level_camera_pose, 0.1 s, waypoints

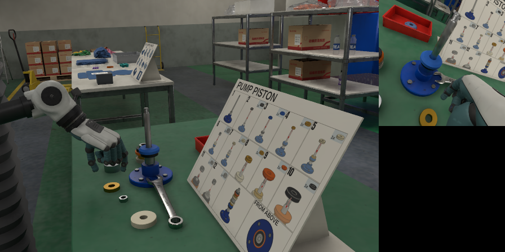R -216 345 818, 1 99 14, 100 0 -8, 37, tips 15 11 124, 15 83 126, 6 43 74, -10 40 66, -21 39 60. Base. Camera 1209, -1 29 96, 100 4 0
R446586454501599514600500492037t500500500i500500500m500500500r500500500l500500500 B500500500

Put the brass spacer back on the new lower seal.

R446590455501599515600500492037t500499500l500500499 B500499500
